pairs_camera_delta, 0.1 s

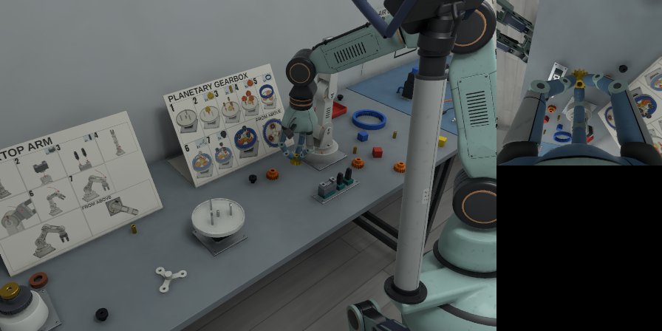R 135 -32 1133, 1 81 58, -59 -46 66, 11, tips 0 -14 146, 14 7 146, -10 6 145. Base. Camera 1586, -1 -82 -58

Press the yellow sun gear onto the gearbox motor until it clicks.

position x=-53 y=+21 z=-29 rotation rx=-0.4 ry=-0.3 rz=+0.4 grip=-11 thumb thumb_x=+1 thumb_y=+12 thumb_z=-6 index index_x=-16 index_y=-10 index_z=-9 middle middle_x=+13 middle_y=-7 middle_z=-7
